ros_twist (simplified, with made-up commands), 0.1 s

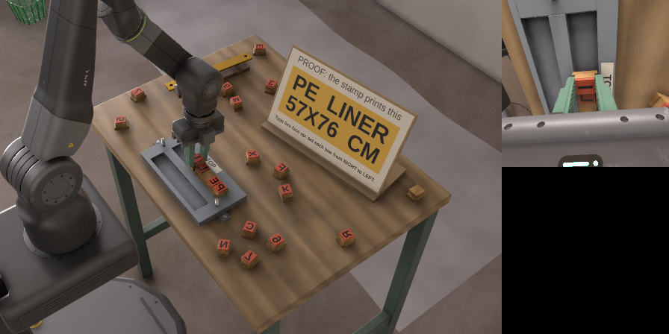R 395 -14 41, -13 0 -99, 99 1 -13, 26. Base. Camera -72 -870 1114, 39 53 -75, 81 -59 0

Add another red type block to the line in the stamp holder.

twist: {linear: {x: -0.006, y: -0.002, z: -0.032}, angular: {x: 0.01, y: -0.27, z: 0.00}}
gripper: {position: 0.013}
cmd_vel: {linear: {x: 0.000, y: 0.000}, angular: {z: 0.00}}
